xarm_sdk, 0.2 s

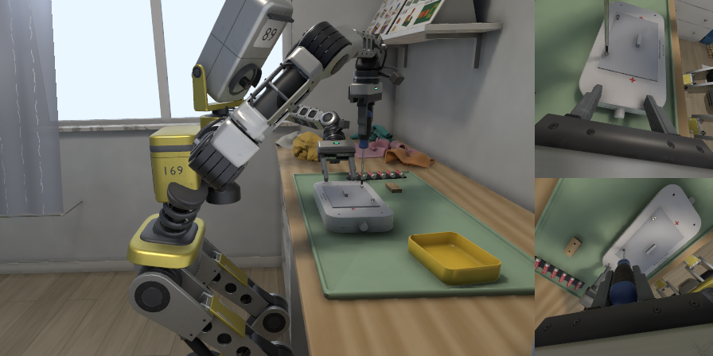R 414 57 216, 0 0 -100, -57 -82 0, 29. L 368 142 63, 0 -75 -66, -100 0 0, 70. Base. Camera 136 -999 383, 1 96 -27, 100 -2 -2
right.set_servo_cartesian([414.5, 56.9, 215.7, 179.8, 0.1, -34.6])
right.set_gripper_position(227)
left.set_servo_cartesian([367.8, 142.0, 63.3, -179.9, -48.8, -90.3])
left.set_gripper_position(540)
base.move(0.0, 0.0, 0.0)

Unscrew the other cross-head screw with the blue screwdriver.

right.set_servo_cartesian([414.8, 56.1, 214.3, 179.8, 0.1, -62.7])
right.set_gripper_position(2)
left.set_servo_cartesian([366.9, 142.2, 55.4, -180.0, -48.0, -90.4])
base.move(-0.2, 0.0, 0.0)
